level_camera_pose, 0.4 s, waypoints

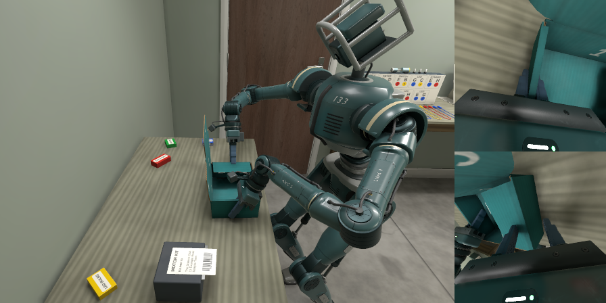R 36 557 919, 3 89 -45, -4 45 89, 53. L 32 613 676, -48 87 -4, -4 2 100, 10. Base. Camera 635, 1 49 87, 100 -2 0
R509639480503589455496545589053 L508653419452587496496502600010 B500500500

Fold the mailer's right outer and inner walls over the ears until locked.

R509641472502597477495523597050 L508657419450587496496503600008
